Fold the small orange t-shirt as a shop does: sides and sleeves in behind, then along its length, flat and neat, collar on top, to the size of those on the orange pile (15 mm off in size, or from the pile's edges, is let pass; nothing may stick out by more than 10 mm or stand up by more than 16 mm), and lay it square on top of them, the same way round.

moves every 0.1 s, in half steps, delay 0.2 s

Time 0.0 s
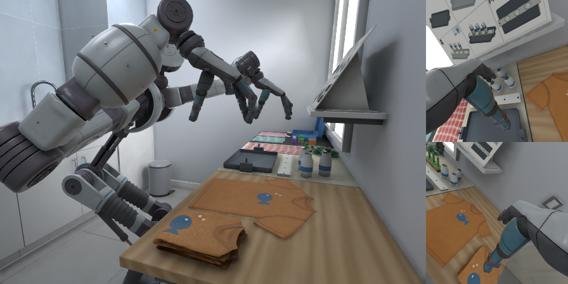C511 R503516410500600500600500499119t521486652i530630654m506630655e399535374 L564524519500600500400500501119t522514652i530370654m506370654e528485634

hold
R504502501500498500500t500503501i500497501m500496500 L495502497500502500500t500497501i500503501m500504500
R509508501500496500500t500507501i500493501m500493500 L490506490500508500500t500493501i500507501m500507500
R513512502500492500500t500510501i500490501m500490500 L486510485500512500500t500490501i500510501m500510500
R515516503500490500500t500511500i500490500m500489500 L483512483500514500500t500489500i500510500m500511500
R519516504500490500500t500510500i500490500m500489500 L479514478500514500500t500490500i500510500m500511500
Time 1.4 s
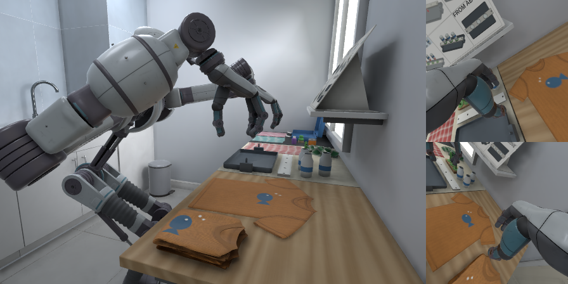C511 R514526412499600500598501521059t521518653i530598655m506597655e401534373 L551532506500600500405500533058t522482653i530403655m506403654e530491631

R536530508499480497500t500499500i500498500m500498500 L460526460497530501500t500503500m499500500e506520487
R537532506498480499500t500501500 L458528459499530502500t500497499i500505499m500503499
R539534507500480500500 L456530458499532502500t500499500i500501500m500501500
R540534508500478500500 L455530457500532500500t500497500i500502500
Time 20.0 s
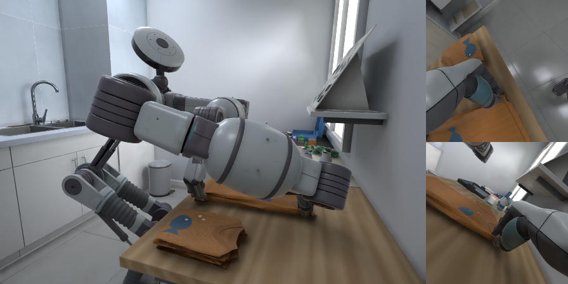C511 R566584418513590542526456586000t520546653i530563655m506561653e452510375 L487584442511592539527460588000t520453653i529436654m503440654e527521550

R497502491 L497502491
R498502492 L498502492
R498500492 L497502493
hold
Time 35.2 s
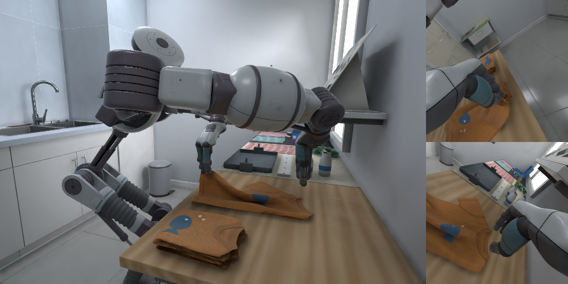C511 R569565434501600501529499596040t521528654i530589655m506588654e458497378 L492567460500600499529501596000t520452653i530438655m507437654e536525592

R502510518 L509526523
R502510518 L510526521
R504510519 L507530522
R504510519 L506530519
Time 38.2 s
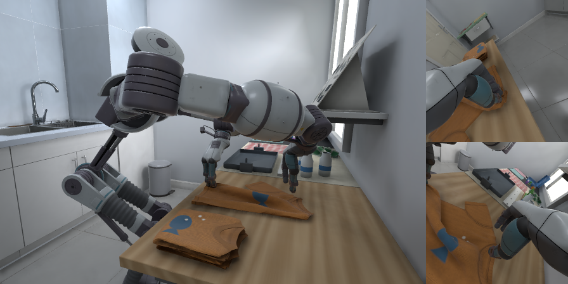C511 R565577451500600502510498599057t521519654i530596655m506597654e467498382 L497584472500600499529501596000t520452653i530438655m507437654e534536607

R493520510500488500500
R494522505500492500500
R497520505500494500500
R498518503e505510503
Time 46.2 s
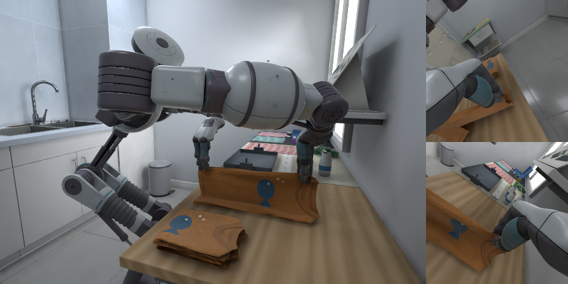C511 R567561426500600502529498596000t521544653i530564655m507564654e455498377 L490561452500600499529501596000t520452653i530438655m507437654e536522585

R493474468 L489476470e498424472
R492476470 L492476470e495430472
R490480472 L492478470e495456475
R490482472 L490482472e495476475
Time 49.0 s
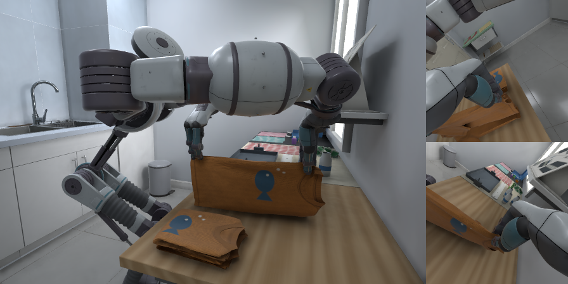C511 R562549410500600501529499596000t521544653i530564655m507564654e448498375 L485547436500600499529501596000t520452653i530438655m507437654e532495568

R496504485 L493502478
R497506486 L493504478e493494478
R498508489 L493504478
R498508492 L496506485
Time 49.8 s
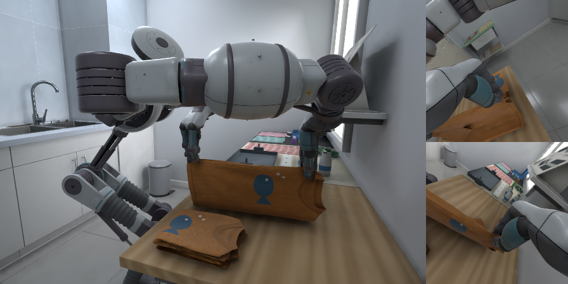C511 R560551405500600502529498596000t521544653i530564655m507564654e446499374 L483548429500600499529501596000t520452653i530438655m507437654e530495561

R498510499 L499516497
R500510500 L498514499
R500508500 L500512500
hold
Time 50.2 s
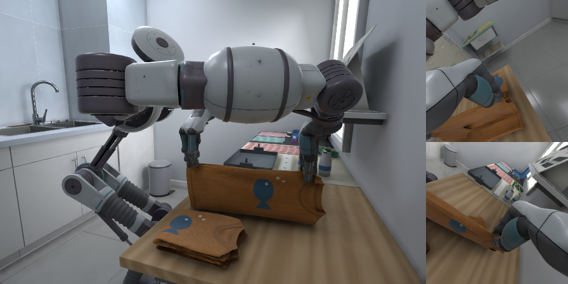C511 R560553404500600502529498596000t521544653i530564655m507564654e446499374 L482552428500600499529501596000t520452653i530438655m507437654e530497560

L500502500
hold
hold
hold
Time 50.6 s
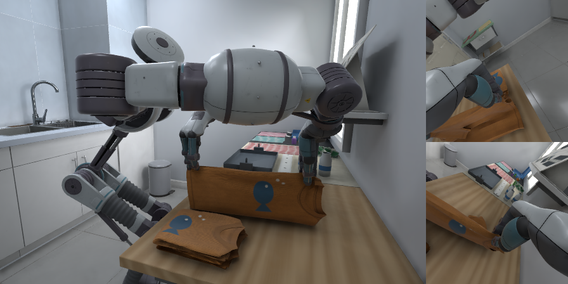C511 R560554404500600501529499596000t521544653i530564655m507564654e446499374 L482553428500600499529501596000t520452653i530438655m507437654e531498560

hold
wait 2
R502502504 L501502506
R503504509 L502504511499500502500
R504508515 L504508515
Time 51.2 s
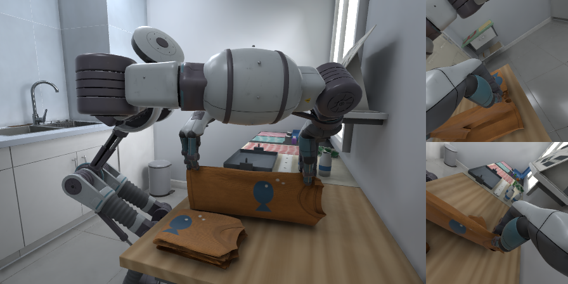C511 R560554404500600501529498596000t521544653i530564655m507564654e446499374 L482553428500600499529501596000t520452653i530438655m507437654e531498560

R506508516497500501500e504506501 L506510516497500501500
R506510519 L506510519e507500525
R507512522 L507512522497500501500
R507514522497500501500 L506514523496500502500
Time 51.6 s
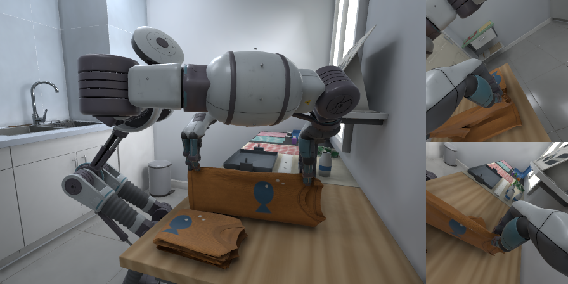C511 R561556407500600500529500596000t521544653i530564655m507564654e447500374 L483555431499600497529503596000t520452653i530438655m507437654e532500563

R507516522494500501500 L507518525493500503500
R507520525494500501500 L506520526491500503500
R509522526494500501500 L509522526488500504500
R509524526493500503500 L508524527487500505500
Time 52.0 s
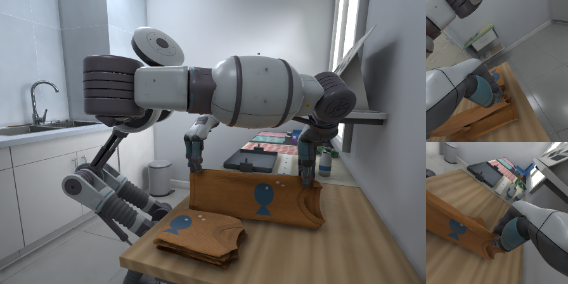C511 R563559412499600498529502596000t521544653i530563655m507564654e449500375 L485558436498600494529507595000t520452653i530438655m507437654e534502570

R509524526492500502500 L508524527487500505500
R506524526492500502500 L508524527488500504500e506534551
R507522525492500502500 L506524526488500504500e505534549
R507520525493500503500 L507522525487500505500e504538551
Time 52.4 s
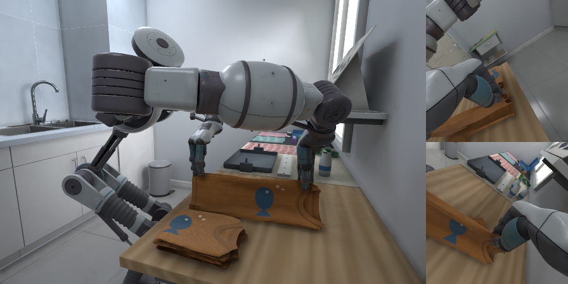C511 R564564417498600492529508595000t521544653i530563655m507564654e453499376 L486563441495599484529517594000t520452653i530438655m507437654e536511580

R507522522493500503500 L506524526487500505500e501546552
R507520522493500503500 L509520523485500504500
R506516519494500501500 L507518522488500504500
R505514518494500501500 L506518519489500505500
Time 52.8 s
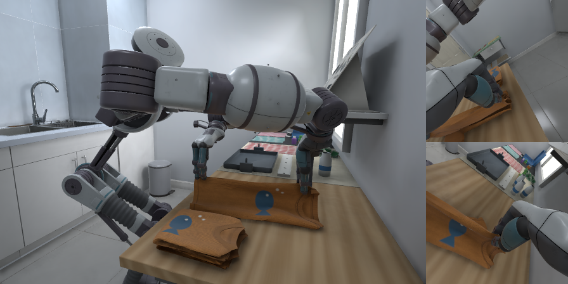C511 R566569422496599487529514595000t521544654i530563655m507564654e456498378 L488568446492596474528527592000t520452653i530438655m507437654e536518591

R504512515494500501500 L503514517491500503500
R504512512 L503512514492500502500
R503510509497500501500 L505508511494500501500
L501506506496500502500
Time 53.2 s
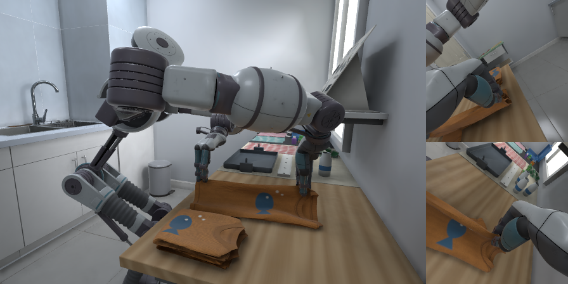C511 R567572425495598483529518594000t521544654i530563655m507564654e460496379 L489571449490594466527535590000t520452653i530438655m507437654e536527599

R501500503
hold
hold
hold
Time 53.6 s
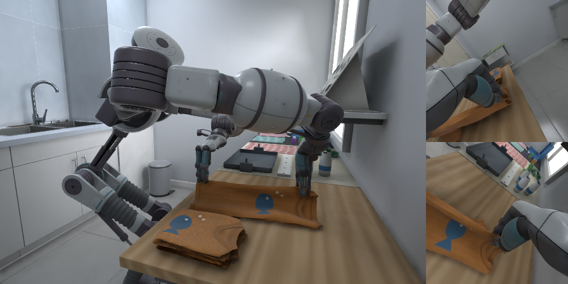C511 R567573426495598482528519594000t521544654i530563655m507564654e461496380 L489572450489593464527538589000t520452653i530438655m507437654e535530602

hold
R502504501 L501502503
R502506504497500501500 L503506507497500501500
R502510508 L503510509494500501500
R504510512 L504512512493500503500
R505512511497500501500 L504514512493500503500
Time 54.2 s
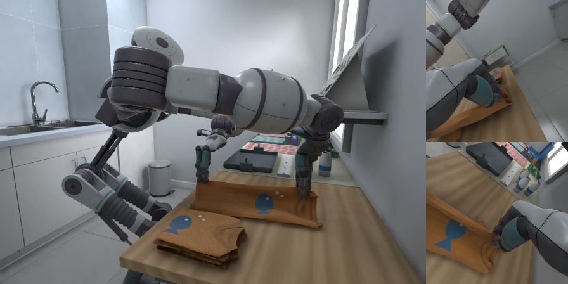C511 R567573427495598481528519594000t521544654i530563655m507564654e461496380 L489573451489592463527538588000t520452653i530438655m507437654e535531603

R505512513 L504516512493500503500
R504514515497500501500 L504518515493500503500e495518525
R506516516497500501500 L505518518493498503500e492518529
R506518516 L505518518493500503500
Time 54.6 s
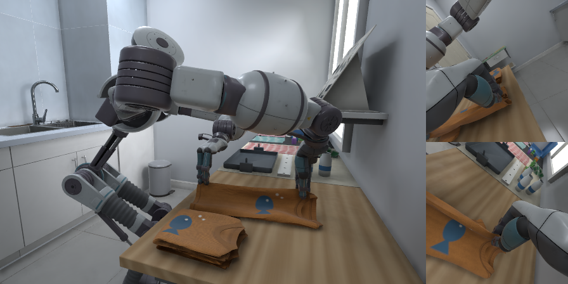C511 R568576429494598480528521594000t521544654i530563655m507564654e464496381 L490575453488590459527543586000t520452653i530438655m507437654e534535608

R505518518499500502500 L506518516493500503500
R505520518 L506520516
R505518518497500501500 L505518518497500501500
R506516516 L505516518497500501500
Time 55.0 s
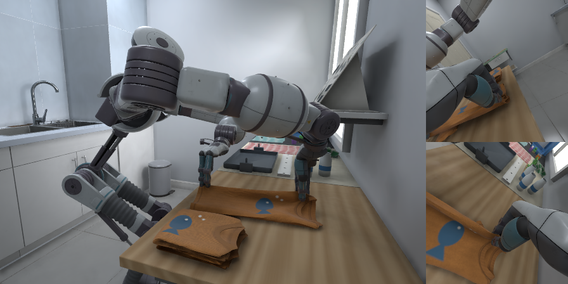C511 R569579433493597478528523593000t521544654i530563655m507564654e467495382 L491579457486588454525548584000t520452653i530438655m507437654e532539614

R505512518 L505514518497500501500
R506510519 L505510518
R505508518 L505508518
R506506516 L504506515
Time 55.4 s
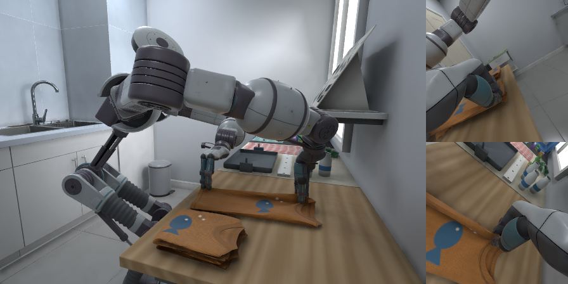C511 R570583436493597477528524593000t521544654i530563655m507564654e470495384 L492582460486587452525550583000t520452653i530438654m507437654e530542618

R505506513 L503504514
R505504511 L504504512
R503502509 L503504509
L501502506e501494506
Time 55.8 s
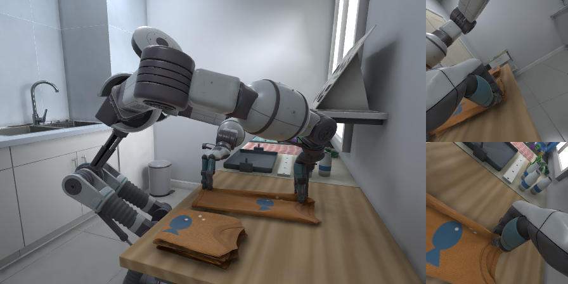C511 R571584440493597477528524593000t521544654i530563655m507564654e472495385 L493584463486587452525550583000t520452653i530438654m507437654e530542622

Le503492499
hold
R500500500
Rt504536485i498475488 Lt506466485i499523489
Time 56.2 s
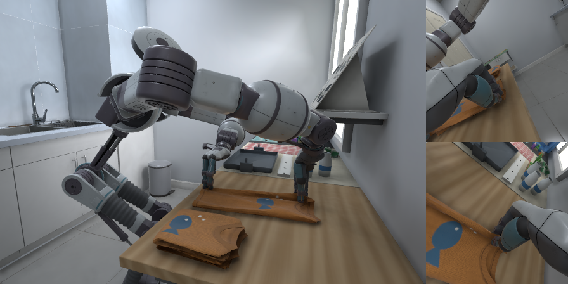C511 R571585441493597477528524593000t521544654i530563655m507564654e473495385 L493584465486587452525550583000t520452653i530438654m507437654e530541623

Rt503524491i499487494m499498497 L500498500506500499500t504478491i499512495m499502497
R500498500503500499500t501501498i500508500m499513500 L500498500511500498500t502502498i500487502m499486500
R500498500506500499500t500484500i500522500m499521501 L498498499514500497500t502519500i501476501m499475501
R500498500506500499500t500480500i499522500m500517500 L501498498513500495500t502525501i501476500m500480500
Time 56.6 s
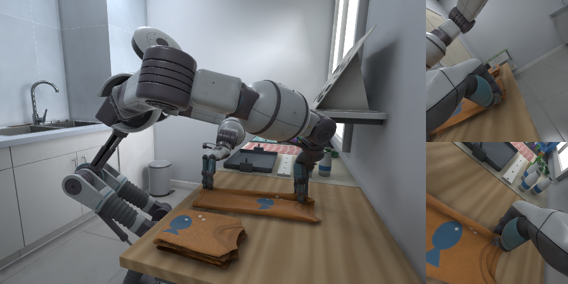C511 R571585441493597477528524593001t521544653i530565655m506566654e473495385 L493584465486588455525547584000t519451653i529438655m506436654e530540623

R500500500506500499500t500481501i499521499m500515500 L501496498513500495500t500521501i500481499m500485500
R502498501506500499500t500493500i500509499m500507500 L500498500515500496500t500508500i500492499m500494500
R500500500504500498500i500503499 L500500500515500496500t500503500
R500500500505500496500t500501500i500499500 L500498500515500496500
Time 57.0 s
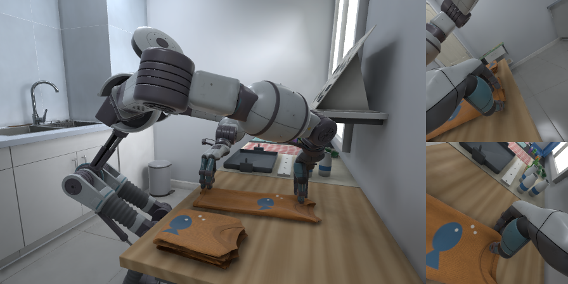C511 R571584441494598481528519594042t522526653i530589655m506588654e472496385 L493584465489592464527538589040t521473653i530412655m506412654e532535619

R500500500507500497500 L500498500515500496500t500500501
R502498501508500498500 L500498500515500496500t500499500
R501500503507500497500 L500500500515500496500
R501500503507500497500 L500500500513500495500e508462471
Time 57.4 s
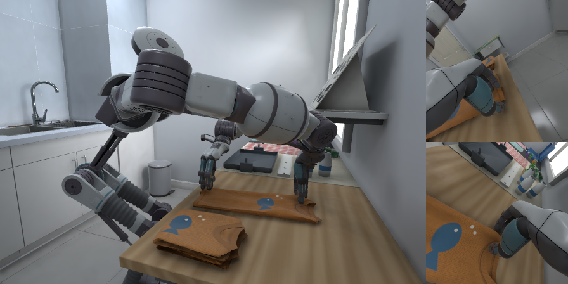C511 R572584442496599486529515595043t522526653i530589654m506590655e470497384 L494584466492596474528527592043t521474653i530411655m506410654e534528614

R499500502507500497500 L500500500513500495500
R500500500507500497500 L500498500515500496500
R502500501506500499500 L500498500512500496500
R502500504506500499500 L501500503509500497500
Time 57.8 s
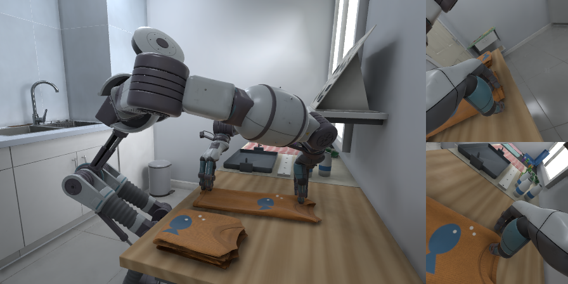C511 R572584442498600490529510595042t522526653i530589654m506590655e469499383 L494584466495599484528516594042t521473653i530411655m506410654e536521609

R503500507 L501500506507500497500
R503500509503500499500 L502500508
R504500512503500499500 L504500512503500499500
R504500512503500499500 L504500515
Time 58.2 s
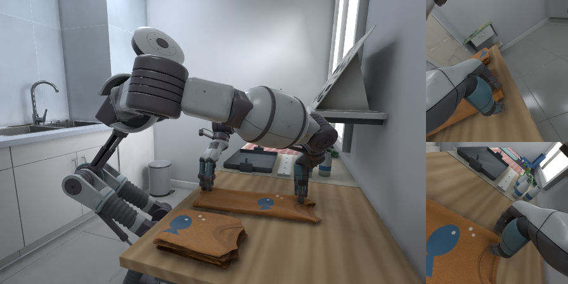C511 R572584443498600494529507596042t522526653i530589654m506590655e469500383 L494584467498600491529510595042t521473653i530411655m506410654e536517605

R504500512 L504500515503500499500
R505500513503500499500 L504500515
R504500515 L506500516503500499500
R506500516 L506500516
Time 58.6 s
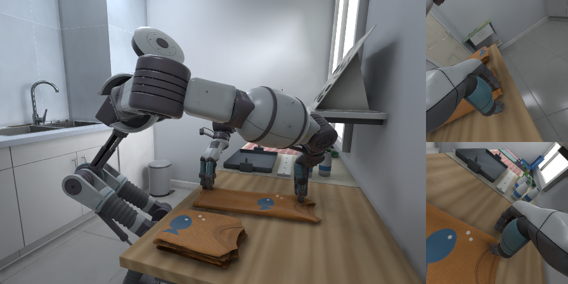C511 R573584446498600495529505596042t522526653i530589654m506590655e470500383 L495584470498600492529508595042t521473653i530411655m506410654e536516607

R504500515501500498500 L506500516503500499500
R505500513503500499500 L506500516
R502500511503500499500 L505500513503500499500
R502500511503500499500 L505500511
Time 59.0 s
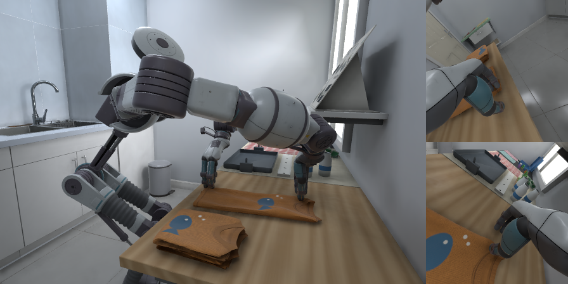C511 R574584449499600497529503596042t522526653i530589654m506590655e471499384 L496584474498600494529506596042t521473653i530411655m506410654e536515610

R500498507 L505498511503500499500e499486504
R500494507501502498500 L506494509503498499500
R498488506 L505488506504498498500
R498484506503502499500 L505482506504498498500
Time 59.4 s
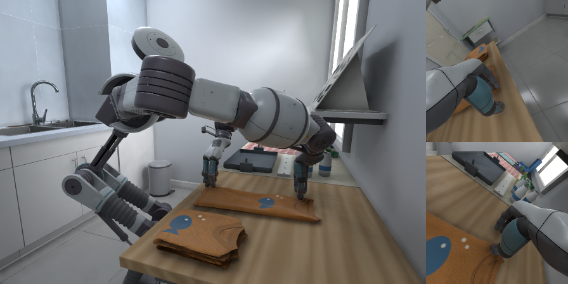C511 R575584452499600498529502596042t522526653i530589654m506590655e472500384 L497584476499600495529505596042t521473653i530411655m506410654e536514612

R498480506503502499500 L505476506504498501500
R497480505 L505476506504498501500
R497476505500504500500 L507474505504498498500
R498476503 L505474503
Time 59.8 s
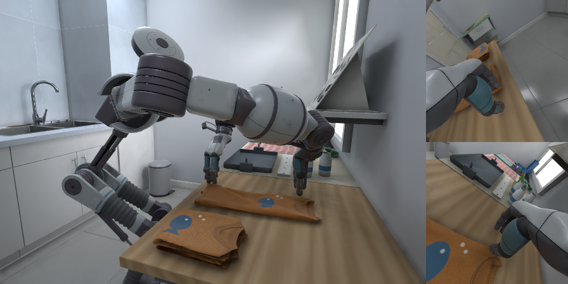C511 R574580453500600500531500595042t522526653i530589654m506590655e471499384 L499580478499600498527502596042t521473653i530411655m506410654e536510613

R498484503 L503482502503498499500
hold
L500500500500500500500
hold
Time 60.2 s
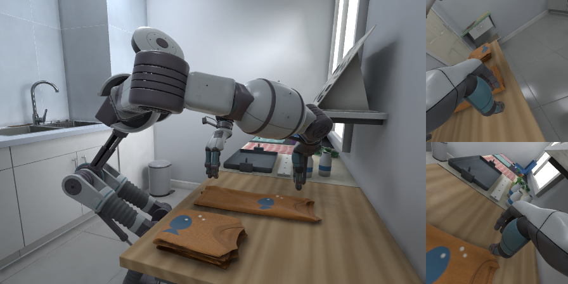C511 R573576454500600499532501595042t522526653i530589654m506590655e470497383 L500575479500600500525500597042t521473653i530411655m506410654e535506613

R499500497t500498500i500502500m500502500 L501500498t500502500i500498500m500498500
R500500493 L500500493
R499500487 L497500486
R498500482 L495500479e503496478
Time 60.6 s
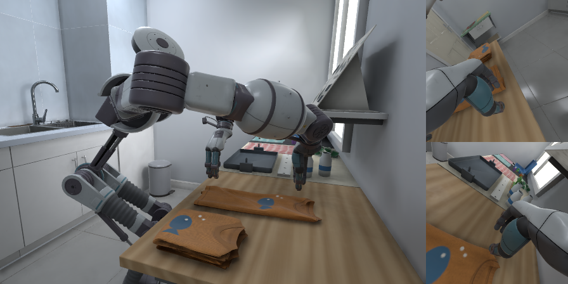C511 R574576453500600499532501595044t522526653i530590654m506590655e470497383 L500575478500600500526500597044t521474653i530410655m506409655e535506613

R497500476503498499500 L494502477500502500500e503496475
R497500473e488514492 L495502475e503498475
R497500473 L495500472e503502471
R498502472500498500500 L493502471499502502500e503504471
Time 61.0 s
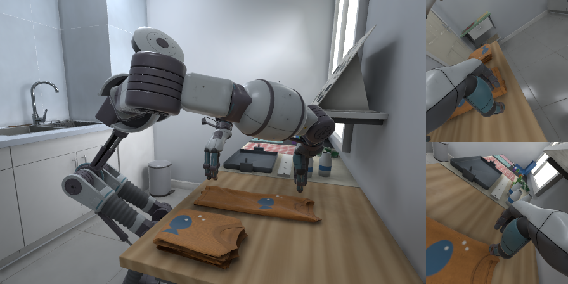C511 R573576449500600501531499595046t521525653i530591654m506591655e468498382 L499576474500600500527500596046t521475653i530409655m506408655e536506609

R498502472 L493502471
R498500474500498500500 L495502472498502499500
R495502475500498500500 L494504474498502499500
R497500476 L494504474
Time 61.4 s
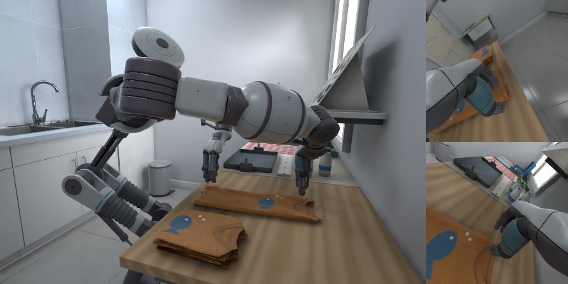C511 R573577443500600501530499595046t521525653i530591654m506591655e465501381 L497576468499600500528500596046t521475653i530409655m506408655e537506602

R498502479500498500500 L496506478499502502500
R498508482 L495512482
R497516483 L497518486
R499522487 L499520487
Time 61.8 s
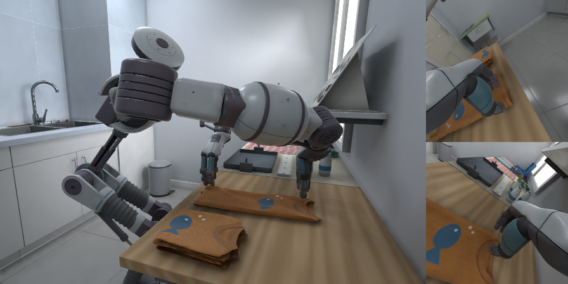C511 R572577439500600501529499596046t521525653i530591654m506591655e464501380 L496577463499600499529501596046t521475653i530409655m506408655e537508597

R498524492 L498522492
R499522494 L498522496
R498518499 L498518499e499504497
R500516500 L500514500
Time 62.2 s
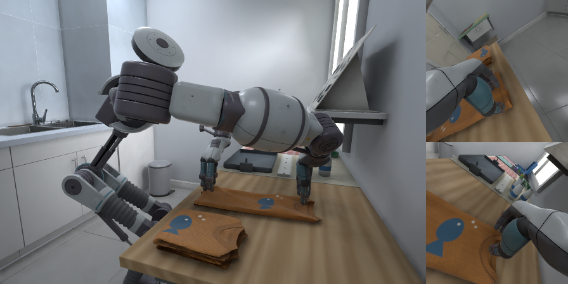C511 R571582436500600501529499596046t522525653i530591654m506591655e463502380 L496582461499600499529501596046t521475653i530409655m506408655e537511594

R500516500 L500514500
R500516500 L500516500
R502512501 L500512500
R500510500 L500508500
